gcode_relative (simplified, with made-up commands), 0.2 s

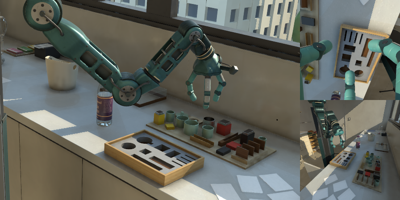R 591 97 1147, 5 3 -100, -91 -42 -6, 65, tips 0 -41 152, 36 21 153, -36 21 153. Base. Camera 324 -1324 1663, 6 94 -35, 100 -3 7

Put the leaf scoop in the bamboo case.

M100 (base) 16.3 0.8 6.4
